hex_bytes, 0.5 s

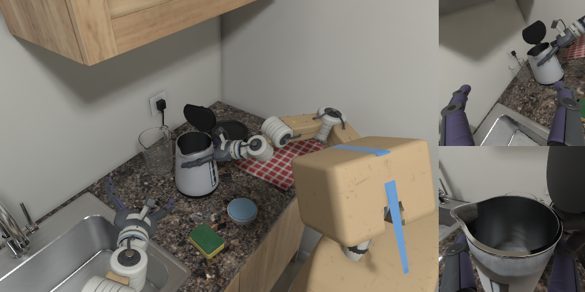R -90 678 823, -87 34 36, 38 0 92, 126, tips 0 -73 146, 0 71 147. L -199 571 537, -12 17 98, 87 49 2, 126, tips 0 81 142, 0 -81 143. Camera 829, -1 62 78, 100 1 0

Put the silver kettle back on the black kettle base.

8067FD8038008008002B5800A6B8618004567E4800800800800800800000800800800800800800
